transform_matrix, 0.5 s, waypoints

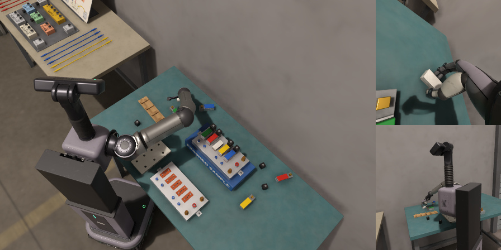R 601 -255 865, 0 0 -100, 97 24 0, 36, tips 13 15 105, 20 64 106, 5 64 106, -8 34 55. Base. Camera -415 -527 2323, 50 11 -86, 27 -96 4
matrix: -0.243 0.970 -0.001 0.601 0.970 0.243 0.000 -0.255 0.000 -0.001 -1.000 0.865; gripper: 0.036; thumb: 0.013 0.015 0.105; index: 0.020 0.064 0.106; middle: 0.005 0.064 0.106; ring: -0.008 0.034 0.055
base: 0.000 0.000 0.000

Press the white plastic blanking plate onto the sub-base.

matrix: -0.243 0.970 -0.002 0.601 0.970 0.243 0.000 -0.255 0.000 -0.002 -1.000 0.865; gripper: 0.008; thumb: 0.013 0.025 0.105; index: 0.020 0.052 0.106; middle: 0.005 0.052 0.106
base: 0.000 0.000 0.001
